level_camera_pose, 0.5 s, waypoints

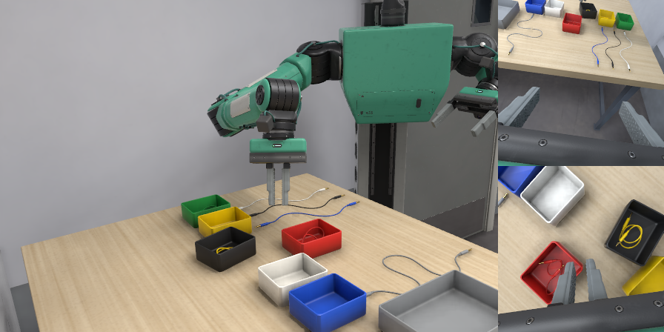R 38 355 870, -6 94 -34, -99 0 15, 15. L 502 296 1145, -75 54 -38, -46 0 89, 110. Camera 467, -2 31 95, 100 6 0
R510589467494594466401500515015 L625574536425554462454500589110

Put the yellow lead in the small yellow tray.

R481589467515593468409500459015
